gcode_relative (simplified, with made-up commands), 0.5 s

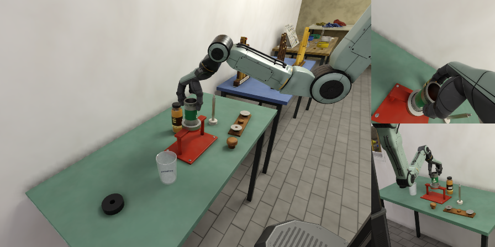R 625 228 1033, 0 0 -100, 100 0 0, 60, tips 19 17 149, 31 96 150, 8 95 150, -14 48 80. Camera 94 780 1401, 61 -60 -52, -71 -70 -3

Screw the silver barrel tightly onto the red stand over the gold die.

G91 G1 X-0.3 Y-0.4 Z0.1 A-0.1 B-0.1 C-1.0 S49.7
M100 (thumb) -0.3 5.6 0.0
M100 (index) 0.0 -4.3 0.0
M100 (middle) 0.0 -5.9 0.0
